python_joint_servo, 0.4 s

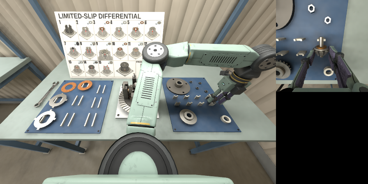R joints 5 108 85 95 72 93 -101, 525 -424 47, 0 0 -100, -1 -100 0, 41. Torso joints 590. Base. Head 0 50. Camera 233 0 459, 64 0 -77, 0 -100 0
arm.servo_j([0.087, 1.879, 1.489, 1.663, 1.254, 1.618, -1.764])
arm.gripper.move(0.041)
torso.move(0.590)
base.move(0.000, 0.000, 0.000)
head.move(0.001, 0.873)

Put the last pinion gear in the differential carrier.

arm.servo_j([0.092, 1.918, 1.453, 1.627, 1.215, 1.660, -1.749])
arm.gripper.move(0.032)
